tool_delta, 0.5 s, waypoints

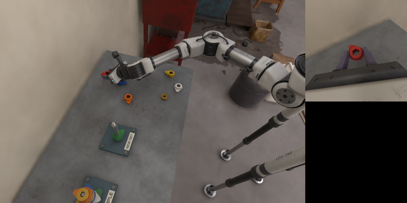R -201 686 606, -69 60 42, 52 -1 86, 43. Base. Camera 753, 3 84 54, 100 -4 0

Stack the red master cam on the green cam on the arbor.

R512429410555500459490 B500500500
